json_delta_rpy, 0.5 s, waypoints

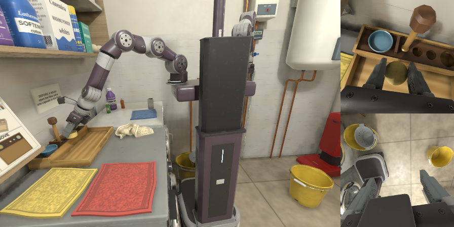R 321 -432 207, 0 0 -100, 0 -100 0, 94. L -135 748 112, 4 63 -78, 100 -5 1, 45. Base. Camera -848 352 416, 93 -12 -34, -14 -99 -4

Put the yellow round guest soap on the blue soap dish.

{"right": {"position": {"x": -0.2, "y": 0.9, "z": 0.3}, "rotation": {"roll": -0.1, "pitch": 0.0, "yaw": 0.0}}, "left": {"position": {"x": -50.6, "y": 79.5, "z": -12.3}, "rotation": {"roll": 0.7, "pitch": 0.4, "yaw": 7.4}, "grip": 0.37}}
